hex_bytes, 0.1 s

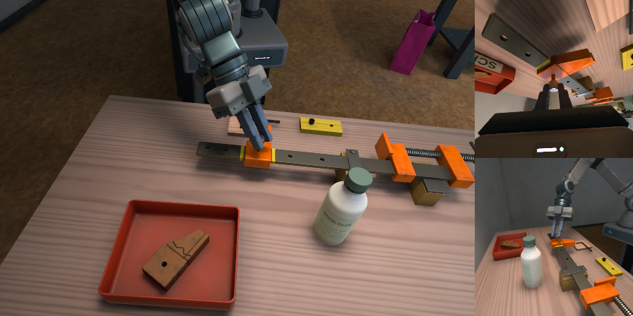R 65 376 388, 47 79 -40, 65 0 76, 17. Camera 475, 4 74 67, 100 -5 0

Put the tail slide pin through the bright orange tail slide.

81680081D800800800E25
